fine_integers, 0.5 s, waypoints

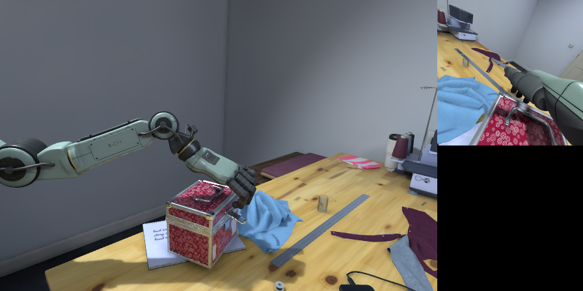R 283 -863 140, 21 -21 -96, -39 -92 12, 0, tips 79 114 95, 30 97 126, 6 101 133, -18 94 127. Camera -379 -867 484, 96 5 -28, 6 -100 3
28278,-86295,14013,28994,-5615,3633,0,7880,11429,9481,3023,9693,12579,599,10135,13329,-1776,9430,12696

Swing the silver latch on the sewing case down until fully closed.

27927,-86066,12754,29047,-5738,3474,0,7877,11423,9489,3023,9678,12574,597,10124,13324,-1773,9474,12753
